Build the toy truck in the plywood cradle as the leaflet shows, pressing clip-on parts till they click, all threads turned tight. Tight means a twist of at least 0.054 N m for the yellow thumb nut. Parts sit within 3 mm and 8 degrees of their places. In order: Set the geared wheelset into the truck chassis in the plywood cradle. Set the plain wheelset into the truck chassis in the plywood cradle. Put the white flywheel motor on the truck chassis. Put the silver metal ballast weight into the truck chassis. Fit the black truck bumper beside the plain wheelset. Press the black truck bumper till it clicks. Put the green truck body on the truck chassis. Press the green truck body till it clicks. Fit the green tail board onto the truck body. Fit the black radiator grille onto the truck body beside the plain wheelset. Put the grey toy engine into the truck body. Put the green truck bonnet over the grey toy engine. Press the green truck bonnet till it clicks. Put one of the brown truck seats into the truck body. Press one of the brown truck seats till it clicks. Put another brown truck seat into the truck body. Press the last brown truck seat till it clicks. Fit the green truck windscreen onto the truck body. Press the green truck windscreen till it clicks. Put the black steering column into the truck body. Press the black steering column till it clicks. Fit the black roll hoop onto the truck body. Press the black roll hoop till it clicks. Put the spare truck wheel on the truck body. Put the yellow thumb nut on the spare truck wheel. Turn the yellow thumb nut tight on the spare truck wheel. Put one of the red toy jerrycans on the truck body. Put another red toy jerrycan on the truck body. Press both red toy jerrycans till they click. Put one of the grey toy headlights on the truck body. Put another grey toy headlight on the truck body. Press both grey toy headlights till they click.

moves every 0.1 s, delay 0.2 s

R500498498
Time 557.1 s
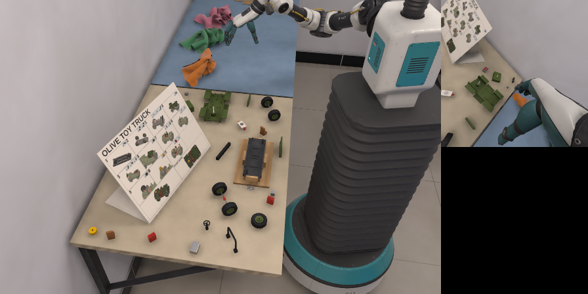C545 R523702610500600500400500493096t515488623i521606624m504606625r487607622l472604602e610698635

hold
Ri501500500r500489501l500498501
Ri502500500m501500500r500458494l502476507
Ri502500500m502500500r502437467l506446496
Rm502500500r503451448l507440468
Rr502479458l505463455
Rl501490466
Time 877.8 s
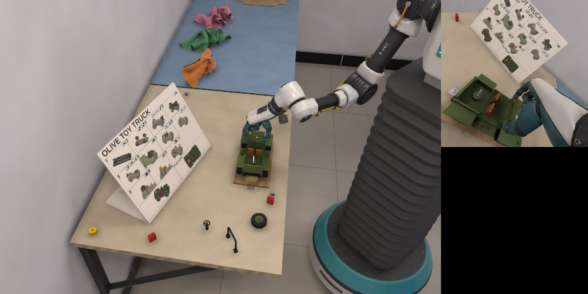C545 R531745512500600500402500519038t515510624i515580625m506545563r490542556l478541551e627712540

hold
R501499499
R501500500
R501503500
R501506500
R501504500
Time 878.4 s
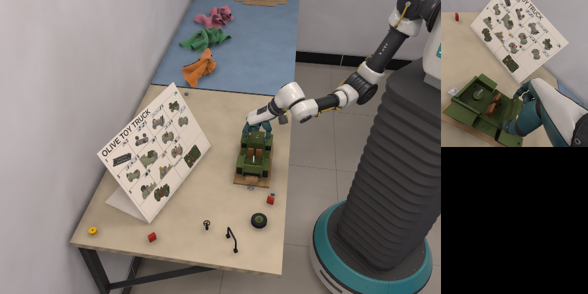C545 R531745512499600500402499519038t515510624i515580625m506545563r490542556l478541551e628712540

R501501500
hold
hold
Rt500506500i501494500
Rt501500500i500499500
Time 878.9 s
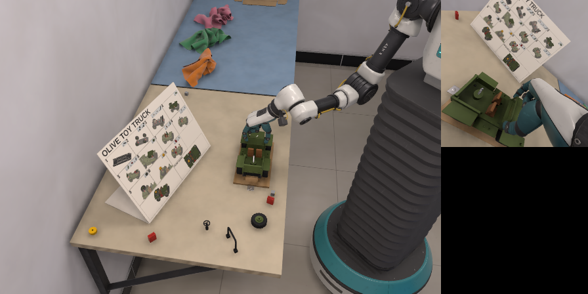C545 R531747512499600500402499519038t515510624i515580626m506545563r490542556l478541551e628712541

Rt500498500i500502500
Rt500496500i500504500
Rt500493500i500510500m500499503r500499502l500499502
Ri500508500m500499506r500497503
Rt500498500m500499507r500499506l500499505
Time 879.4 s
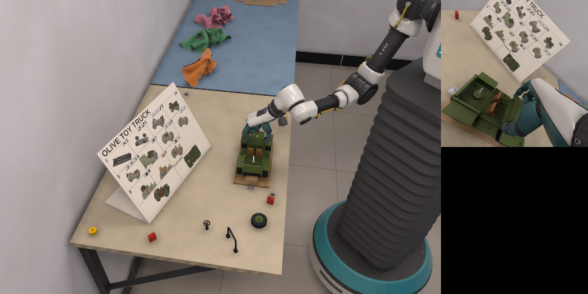C545 R531747512499600500402499519043t515506625i515584626m506545564r490542556l478541551e628712541

Rm500500506r500500504
Rm500500504r500499503
Rt500501500m500500503r500500502l500500502
Rr500500502
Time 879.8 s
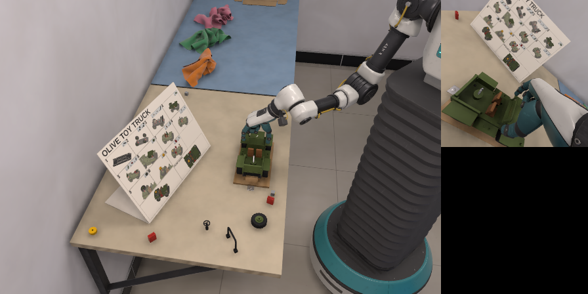C545 R531747512499600500402499519050t515503625i515591626m506544572r491540562l478540556e628712541

Rr500500502l500500502
Rr500500502
R501497500r499500502l501500502
R501488500
R503479499
R511478497
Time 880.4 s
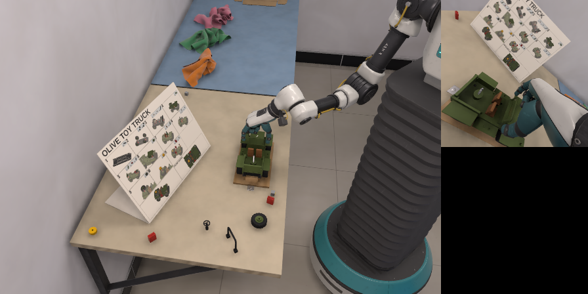C545 R531747512499600500402500519049t515503624i515591626m506543574r490540566l479539559e628712541

R522484495
R528493495500500499500
R528499495
R519506496
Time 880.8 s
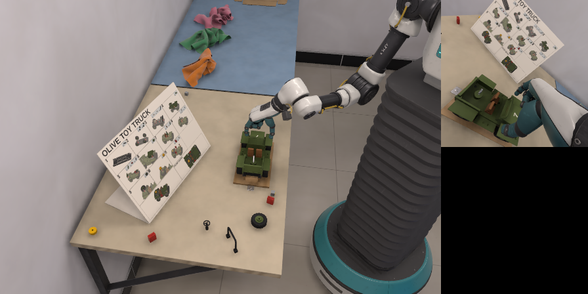C545 R535740511499600500402499519049t515503624i515591626m506543574r490540566l479539560e630713540

R509510498
R503512499
R502513499i500498500
R503514499i500498500
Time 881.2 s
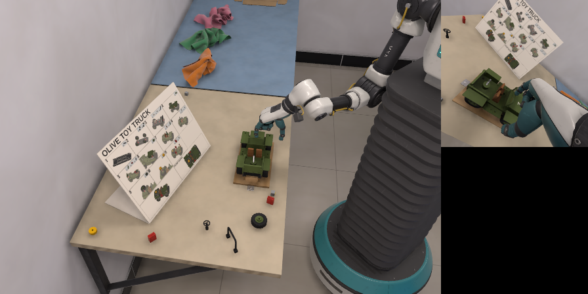C545 R542741509498600500402499519050t515503624i515592625m506543574r490540566l479539560e637715539

R503513500i501497500
R504512500i501496501
Ri502494501
hold
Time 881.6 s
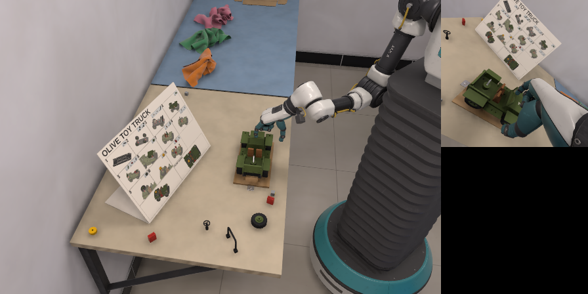C545 R543742509496600500402496519051t515503624i514594624m506543574r490540566l479539560e638715539

R501511500i502492502
Ri502492502
Ri502493502
hold
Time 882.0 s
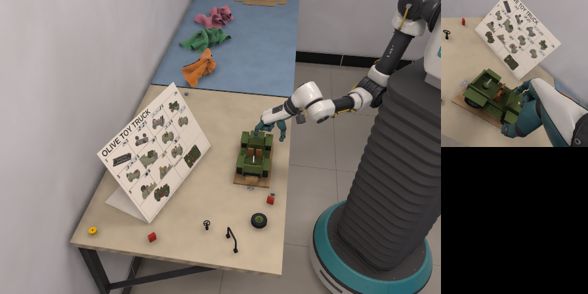C545 R543742509495600500402496519050t515503624i515593625m506543574r490540566l479539560e639715539

Ri501493501
hold
R501509499i501493500
R500503500
R500495500
R500488500
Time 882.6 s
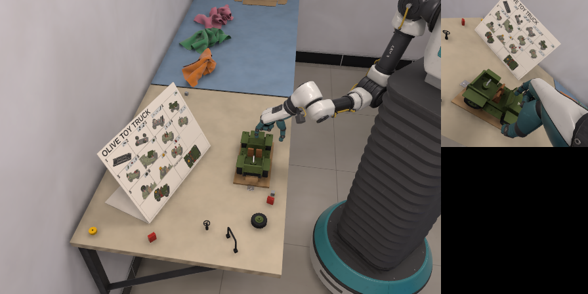C545 R543742509496600500402496519049t515503624i515591626m506543574r490540566l479539560e638715539

R500482499
R500479498i499503500
R501484499i499505500
R501491499i499505500
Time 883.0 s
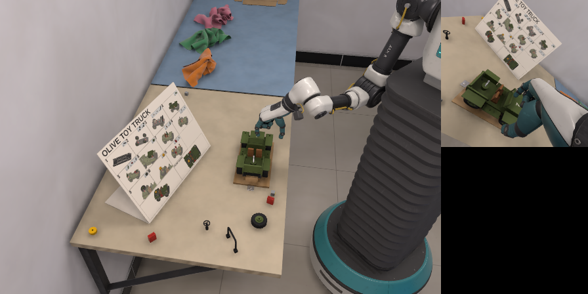C545 R542737510500600500402500519046t515503624i516584626m506543574r490540566l479539560e635714538

R501497500
hold
hold
B502500502
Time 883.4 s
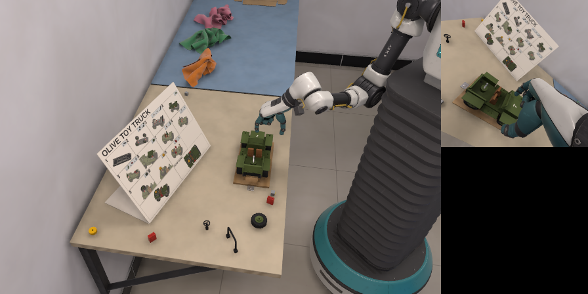C545 R542734510500600500402500519049t515503624i515590626m506543574r490540566l479539560e634714538

B507498509
B516497520
B524495530
R496501497501500499500 B532494539
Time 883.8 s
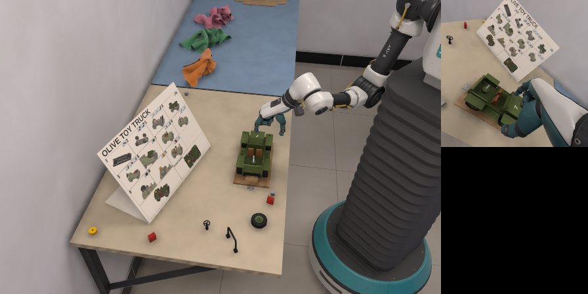C545 R541734507500600499401500517049t515503624i515590626m506543574r490540566l479539560e633714537

B538493547
B543492554
B547491559
B550491562
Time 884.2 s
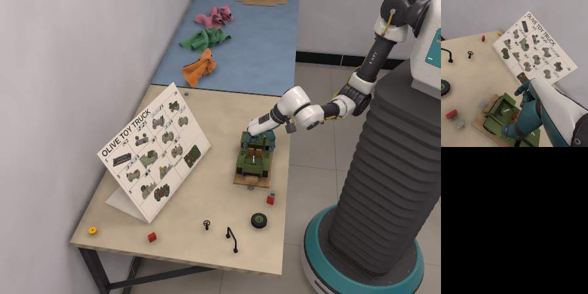C545 R529735483501600500400501505049t515503624i515590626m506543574r490540566l479539560e618714526

B550492562
B547492559
B545493556
B540493551
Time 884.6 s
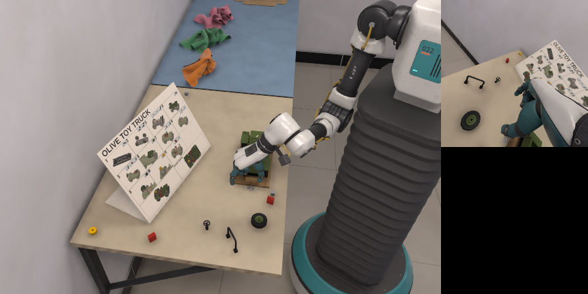C545 R516735442501600500401501485049t515503624i515590626m506543574r490540566l479539560e593714499

B535494544
B528494535
B520496525
B512498515
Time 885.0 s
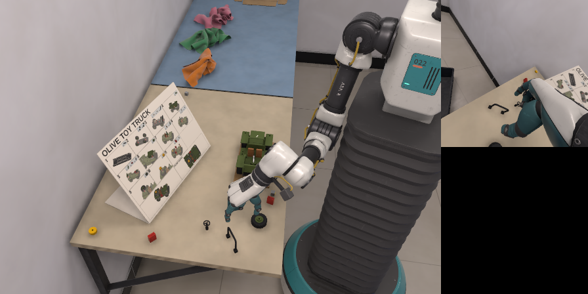C545 R512735413501600501404501472049t515503624i515590626m506543574r490540566l479539560e582714480

hold
hold
hold
hold
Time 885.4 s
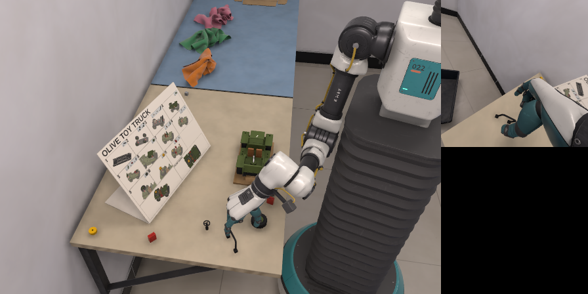C545 R512734408500600501405501470049t515503624i515590626m506543574r490540566l479539560e579714477

hold
hold
R501499499
hold
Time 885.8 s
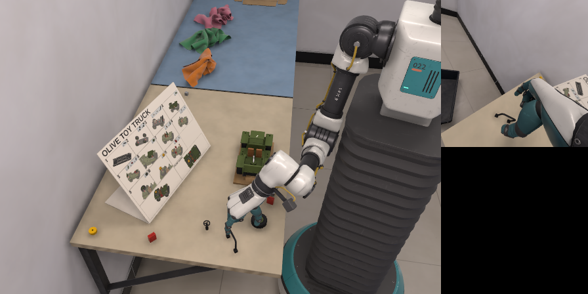C545 R512734408500600500405501470049t515503624i515590626m506543574r490540566l479539560e579714476

hold
hold
R497501504501504501500t500509500i500493500
R492504508503508501500t500511500i500490500
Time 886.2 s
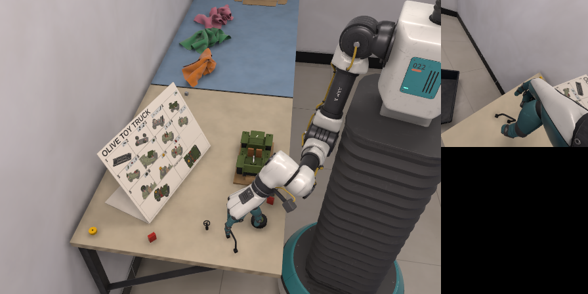C545 R512734408500600500405500470049t515503624i515590626m506543574r490540566l479539560e579714476

R486507513505512501500t500511500i500491500
R483509515506515502500t500510500i500490500
R481511518507517502500t500509500i500495500
R480512518508518501500t500502500i500494500
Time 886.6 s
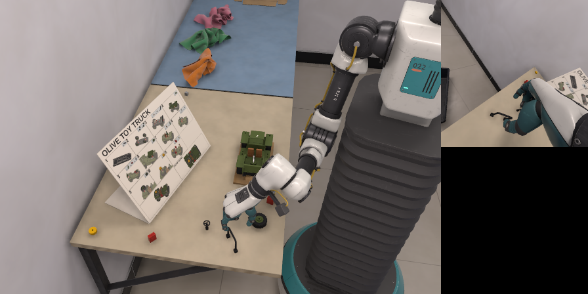C545 R508737412500600505402501481032t515515625i515580626m506543574r490540566l479539560e578714476

R480511518508518500500t500502500i500495500
R480511518507518500500t500503499i500493499
R480511518507518500500t501516497i502483496m500500498r500501498l500500498
R479511519508517500500t500501500i500500499m500500501r500501500l500499500
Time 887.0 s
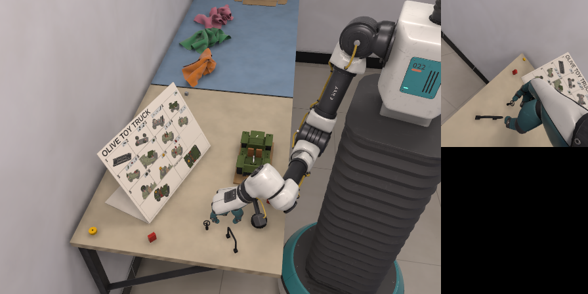C545 R499743421502599516400501510021t515521624i515571626m506543574r490540566l479539560e570711474

R480511519508517499500t500497501i499505501m500500501r500500501
R480512519507517499500r500500501l500500501
R480513518506518498500
R481515517506516498500i500501500
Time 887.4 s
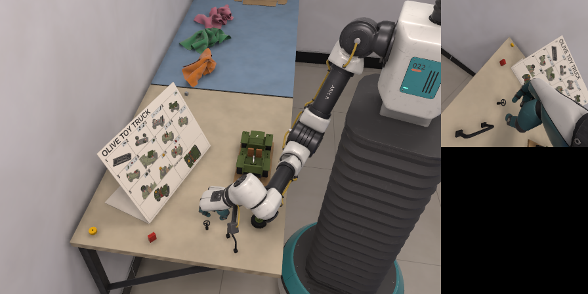C545 R492748428508597524405500531018t515524624i515570625m506543574r490540566l478539560e565708471

R488518511504511499500
R496520505
R501514501
R502504500500500500500
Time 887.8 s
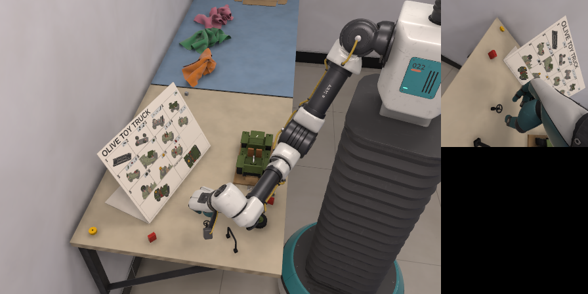C545 R485756434516595528413500548020t515522625i515571625m506543574r490540566l478539560e558703465

hold
hold
hold
R501507499500498500500
R501515498500497500500
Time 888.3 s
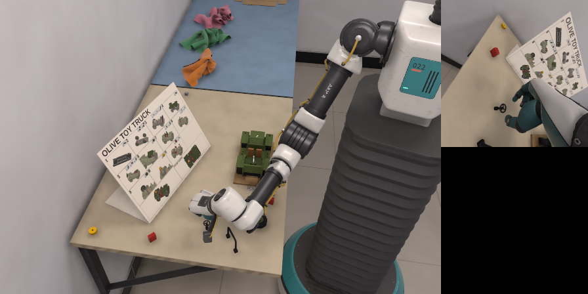C545 R485758434516595528413500549020t515522625i515571625m506543574r490540566l478539560e558703464

R502518499
R502516499
R502516500
R501514500
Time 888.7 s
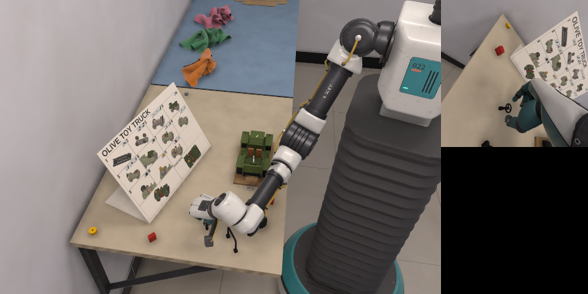C545 R485763434515594529411500546020t515522625i515571625m506543574r490540566l478539560e558703463

R501508501
hold
hold
Rt500506500i500495500
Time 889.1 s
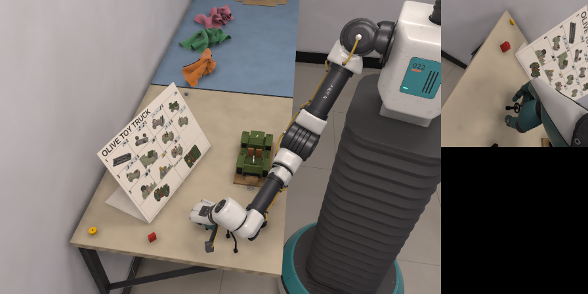C545 R485769433515594529411500546020t515522625i515571625m506543574r490540566l478539560e558702461

hold
R501498500t500506500i500495500
Rt500505500i500495500
Rt500505500i500495500
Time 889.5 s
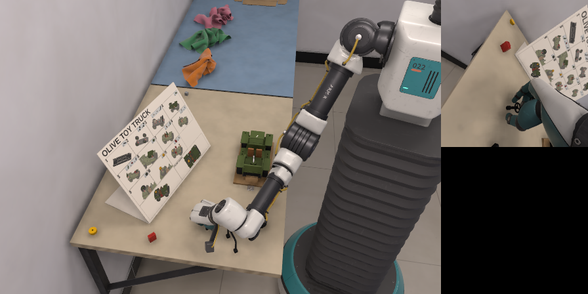C545 R486769434515595529411500546013t515527625i515567626m506543574r490540566l478539560e558702461

Rt500504500i500494500
Rt500505500i501494500
Rt500505500i501494500
Rt500505500i501494500
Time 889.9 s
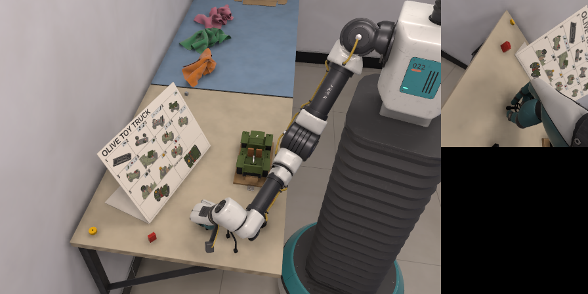C545 R485769433515595529411500546003t515534625i516560626m506543574r490540566l478539560e558702461

Rt500505500i501494500
Rt500502500i500497500
Rt500505498i500494498m500500499r500500499l501500499
R501497501m500500497r500500497l501500497
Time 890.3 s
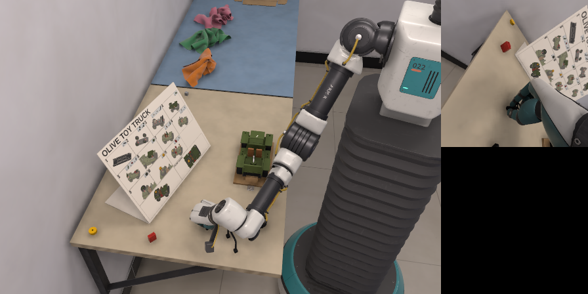C545 R485769433515595529411500546000t515536625i516556627m506543574r490540566l478539560e558702461

R501487501i501496498
R501477501m500500497r500500497l500500497
R501471500
R502472500m500500497r500501498l500501498
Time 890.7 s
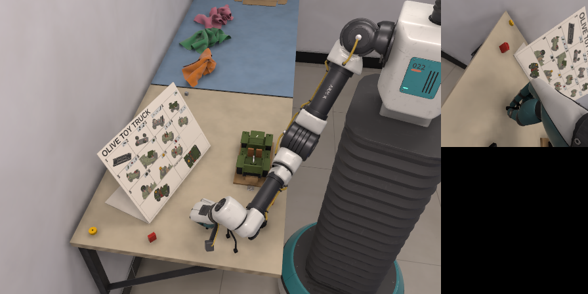C545 R485766433515595529411500546000t515537624i516555626m506543571r490540563l479539557e558702462

R501481500
R501492501
hold
hold
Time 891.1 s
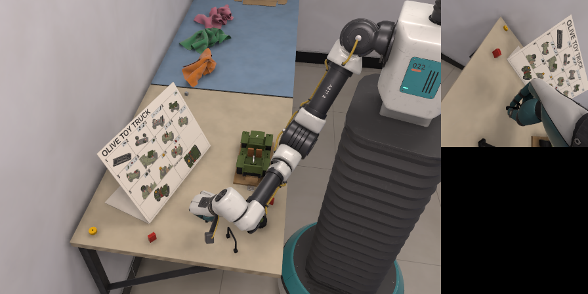C545 R485758433515595529411500546000t515538624i516555626m506544568r490541561l478540555e558703464

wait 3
R501498501
hold
hold
R501486504500496500500
R502473507501491500500
R502460511501486500500
R503455512502484500500
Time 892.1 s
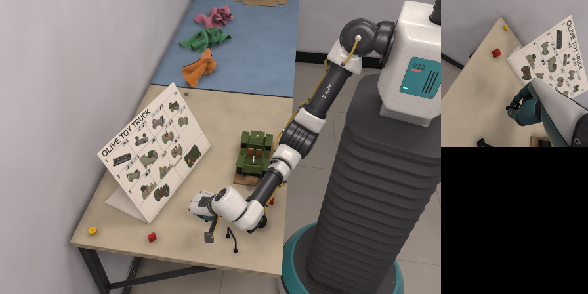C545 R485756434515594529411500545000t515538624i516555626m506544568r490541561l478540555e558704466

R502458512502485500500
R502467508501489500500
R501481505501494500500t502504499
hold
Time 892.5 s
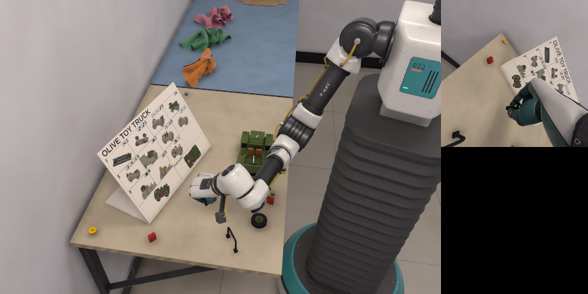C545 R486740438508594533403499526000t515538624i516555626m506544568r490541561l478540555e558706476

hold
R501498499500500500500
hold
R501498500 B497502498
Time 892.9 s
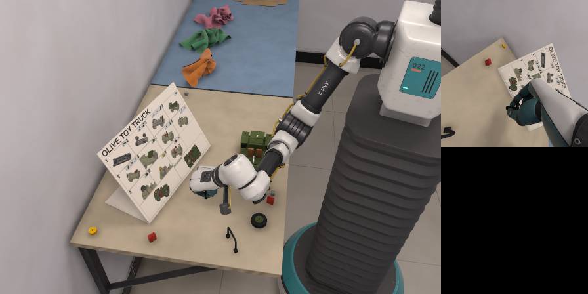C545 R486736440506594535402499520000t516537624i516555626m506544568r490541561l478540555e557706479

B489507490
B477514480
B466520470
B456526462
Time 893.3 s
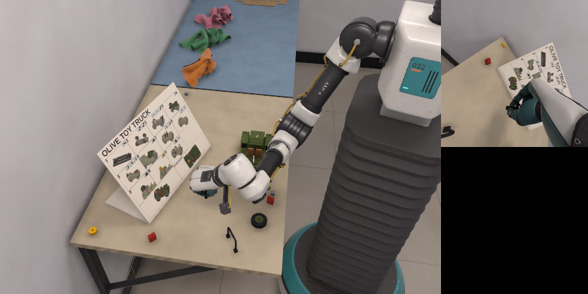C545 R486737442507594535402500521000t516537624i516555626m506544568r490541561l478540555e559706481

B451531457
B448533455
B449532455
B455528459
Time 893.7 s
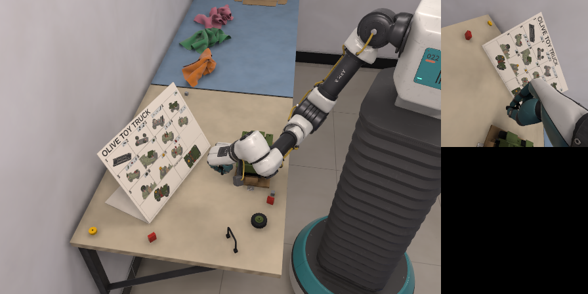C545 R502736468510594533405499531000t516537624i516555626m506544568r490541561l478540555e577707500

B463523467
B472517475
B485509486
hold
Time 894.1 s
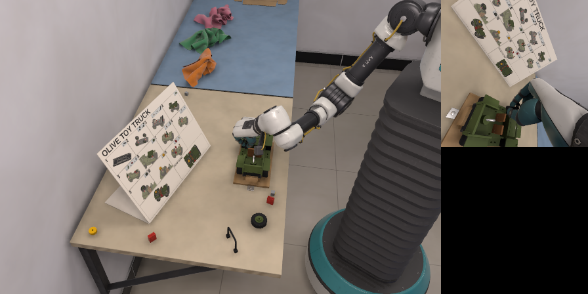C545 R522735496514594532409499542000t516537624i516555626m506544568r490541561l478540555e600706517

hold
Rt499504499
hold
hold
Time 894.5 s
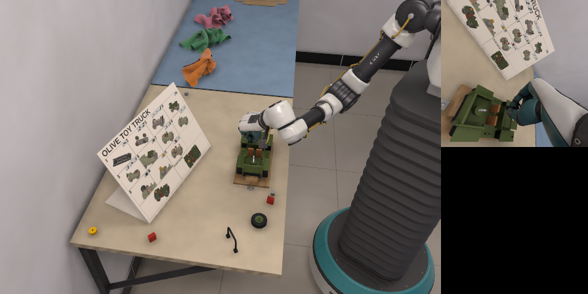C545 R525736501515594532410499544000t516537624i516555626m506544568r490541561l478540555e604706520

hold
hold
hold
hold
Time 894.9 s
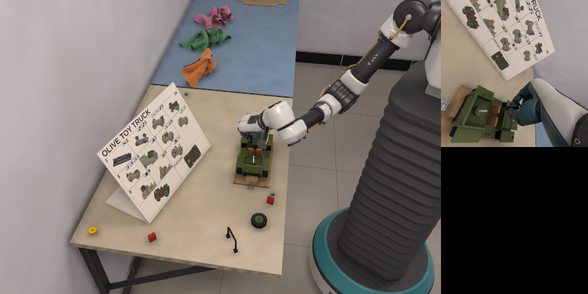C545 R526736501515594532410499544000t515537624i516555626m506544568r490541561l478540555e604706521

R501501502500497500500t501504499
R503503505501493500500
R504506510501489500500
R504508512501487500500
